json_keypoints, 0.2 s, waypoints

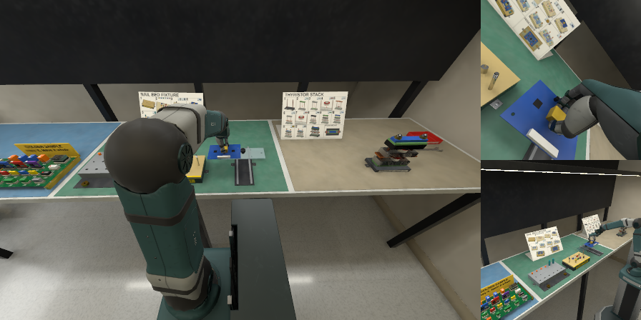R -2 -512 162, -9 0 -100, -1 -100 0, 22, tips 16 28 124, 22 64 126, 4 65 125. Base. Head -92 43. Camera -63 90 648, -2 -73 -68, -100 3 0
{"arm": {"points": [8.7, -512.9, 281.9, -2.1, -491.7, 162.4, -2.8, -533.3, 162.4], "thumb": [15.6, 28.1, 124.1], "index": [21.5, 64.2, 125.7], "middle": [4.1, 65.2, 124.5]}, "base": [0.0, 0.0, 0.000], "head": [-1.600, 0.752]}

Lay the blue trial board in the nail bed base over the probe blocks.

{"arm": {"points": [8.4, -511.5, 282.1, -1.6, -498.0, 162.5, -2.2, -525.0, 162.5], "thumb": [16.3, 39.1, 121.3], "index": [20.6, 56.5, 123.5], "middle": [4.1, 62.8, 123.5]}, "base": [56.7, 0.0, 0.000]}
